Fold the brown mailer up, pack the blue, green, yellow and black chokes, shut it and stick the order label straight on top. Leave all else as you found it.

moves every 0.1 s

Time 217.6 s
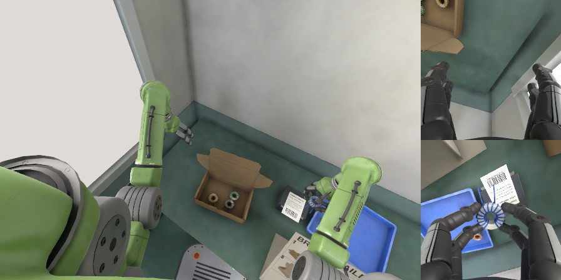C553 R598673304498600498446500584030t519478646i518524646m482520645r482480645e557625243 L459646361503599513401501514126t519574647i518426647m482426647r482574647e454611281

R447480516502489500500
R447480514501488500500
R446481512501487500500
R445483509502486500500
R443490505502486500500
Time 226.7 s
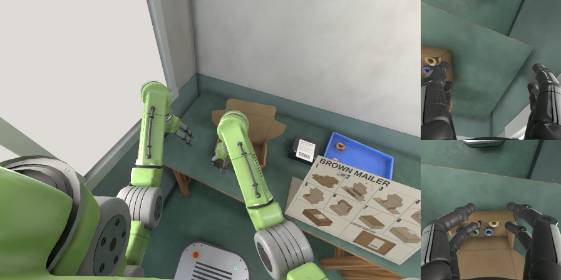C553 R516652335503599510404500529046t518470646i518532646m482531647r482469647e538616260 L459646361503599513401501514126t519574647i518426647m482426647r482574647e454612281

R525461530506499498500t500501500i500499500m500498500r500502500
R525461530506499498500t500507499i500491498m500490498r500510498
R525460529507500498500t500501500i500498500m500499500r500501500
R524460529507500498500
R524460529506499498500
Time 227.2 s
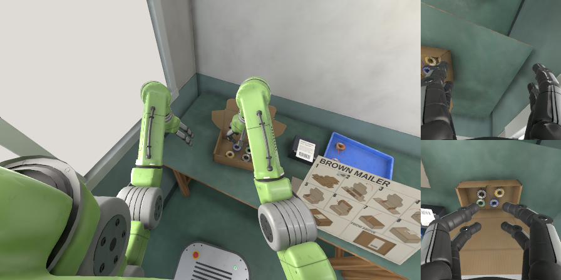C553 R529631352506598521404500528036t518474646i518526646m482526646r482474646e540606272 L459647361503599513401501514126t519574647i518426647m482426647r482574647e454612280

R525461529506499498500
R524464531506500498500t500499500e506475522 Le500501501
R521474535505500498500
R519485539504500499500
R516496542
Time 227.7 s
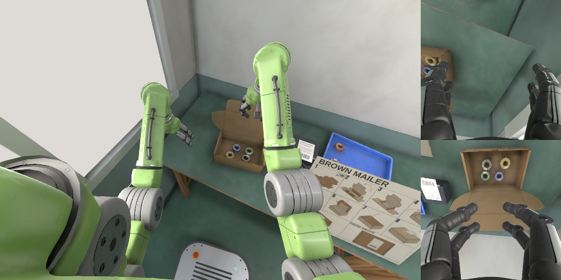C553 R541617371508596528404500527039t518472647i518527646m482527647r482472647e543595286 L459648361503599513401501514126t519574647i518426647m482426647r482574647e454613281

R513501543
R512504543
R511504540
R508502524
R503500507
